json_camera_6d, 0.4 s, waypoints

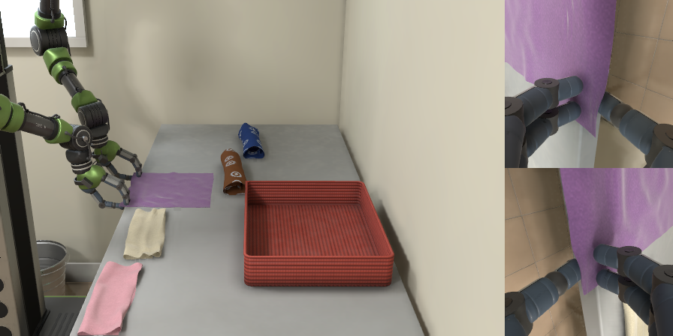R -383 102 1857, 74 63 24, 67 -68 -29, 7, tips 0 -12 145, 12 12 147, -12 13 147. L -383 23 2056, 74 63 24, -67 68 28, 8, tips 0 12 145, 12 -13 147, -12 -13 146. Base. Camera 1587, 0 -93 -37
{"right": {"position": [-0.383, 0.102, 1.857], "rotation": [0.017, -0.375, 0.927, 0.671, -0.683, -0.289], "gripper": 0.007, "thumb": [0.000, -0.012, 0.145], "index": [0.012, 0.012, 0.147], "middle": [-0.012, 0.013, 0.147]}, "left": {"position": [-0.383, 0.023, 2.056], "rotation": [-0.015, 0.370, -0.929, -0.673, 0.683, 0.283], "gripper": 0.008, "thumb": [0.000, 0.012, 0.145], "index": [0.012, -0.013, 0.147], "middle": [-0.012, -0.013, 0.146]}, "base": [0.000, 0.000, 0.000]}

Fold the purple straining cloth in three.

{"right": {"position": [-0.380, 0.096, 1.854], "rotation": [0.017, -0.375, 0.927, 0.670, -0.684, -0.289], "gripper": 0.000, "thumb": [0.000, 0.014, 0.131], "index": [0.012, -0.010, 0.136], "middle": [-0.012, -0.008, 0.136]}, "left": {"position": [-0.380, 0.017, 2.054], "rotation": [-0.015, 0.370, -0.929, -0.673, 0.684, 0.283], "gripper": 0.000, "thumb": [0.000, 0.004, 0.145], "index": [0.012, -0.006, 0.146], "middle": [-0.012, -0.006, 0.146]}, "base": [0.000, 0.000, 0.000]}
